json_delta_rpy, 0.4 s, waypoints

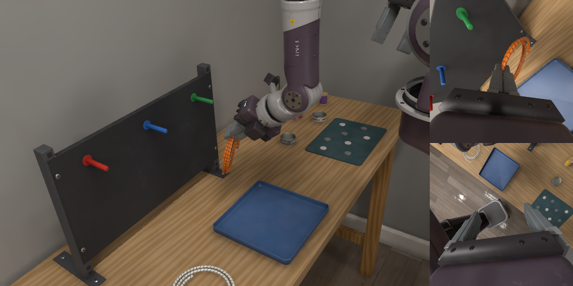R 344 -30 408, 6 43 -90, 94 -33 -9, 94. L 493 289 219, 71 34 -62, -30 -65 -70, 6. Camera -236 680 691, 78 -37 -51, -47 -88 -8

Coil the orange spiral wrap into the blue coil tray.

{"right": {"position": {"x": -0.1, "y": -0.1, "z": 0.0}, "rotation": {"roll": 0.0, "pitch": -0.1, "yaw": 0.0}}, "left": {"position": {"x": -11.6, "y": -14.1, "z": -30.1}, "rotation": {"roll": -1.4, "pitch": 18.5, "yaw": -16.8}, "grip": 0.00}}
